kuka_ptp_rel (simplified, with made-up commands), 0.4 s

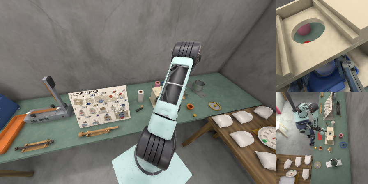R joints 56 52 -10 133 -30 -60 6, 342 -414 46, 65 -46 -60, -58 -82 0, 49. Torso joints 371. Base. Camera -12 93 727, 59 -36 -73, -52 -85 0

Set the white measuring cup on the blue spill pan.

PTP_REL {A1 0.01, A2 0.11, A3 -0.05, A4 0.14, A5 0.14, A6 -0.39, A7 -0.24}
GRIP(64.9)
